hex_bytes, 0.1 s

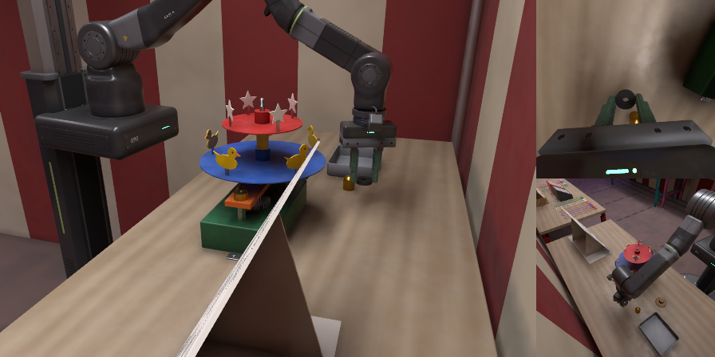R 209 365 909, 0 100 -1, -100 0 -2, 35. Base. Camera 426, 0 38 93, 100 1 0

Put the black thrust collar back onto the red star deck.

81985C6EE7EA8268A2C6B800800800
